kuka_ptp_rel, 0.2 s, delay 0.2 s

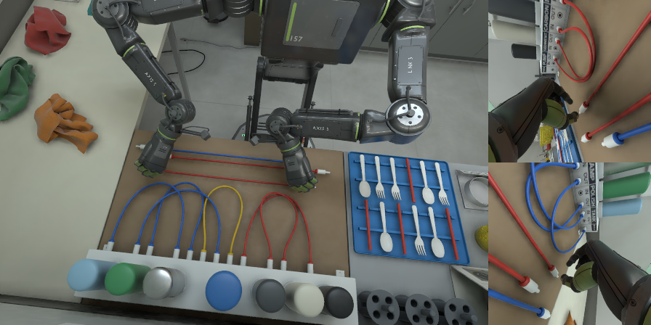R joints 74 76 -103 119 16 -74 52, 435 -454 45, 1 -64 -77, 100 2 0, 10, tips 15 30 124, 15 65 126, 7 43 74, -10 40 66, -22 39 59. L joints 79 1 -107 96 41 -113 81, 437 36 44, 0 64 -77, -100 1 1, 9, tips 16 -30 124, 15 -64 126, 6 -44 74, -10 -41 66, -21 -39 59. Torso joints 458. Base. Camera 724 -156 810, -40 -1 -92, -9 100 3

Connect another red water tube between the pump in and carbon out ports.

R: PTP_REL {A1 -1.30, A2 -0.88, A3 -0.30, A4 -0.64, A5 -0.91, A6 -0.64, A7 1.92}
R: GRIP(9.7)
L: PTP_REL {A1 -0.68, A2 0.19, A3 -0.82, A4 -0.20, A5 -0.84, A6 0.90, A7 0.02}
L: GRIP(9.7)
